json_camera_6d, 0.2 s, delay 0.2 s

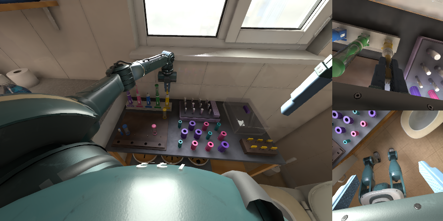R 267 18 172, 0 69 73, 85 39 -36, 110. L 8 -140 744, 0 68 73, 100 4 -5, 9. Base. Head 32 47. Camera 605, 0 -69 -73
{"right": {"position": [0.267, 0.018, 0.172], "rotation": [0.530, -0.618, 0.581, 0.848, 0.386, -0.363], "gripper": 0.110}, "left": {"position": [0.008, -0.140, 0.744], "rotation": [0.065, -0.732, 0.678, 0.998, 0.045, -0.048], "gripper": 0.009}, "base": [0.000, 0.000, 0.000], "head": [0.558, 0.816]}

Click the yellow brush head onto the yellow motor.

{"right": {"position": [0.267, 0.017, 0.173], "rotation": [0.529, -0.618, 0.582, 0.848, 0.386, -0.363], "gripper": 0.110}, "left": {"position": [0.007, -0.127, 0.757], "rotation": [0.066, -0.730, 0.680, 0.998, 0.046, -0.047], "gripper": 0.000}, "base": [0.000, 0.000, 0.000], "head": [0.557, 0.816]}
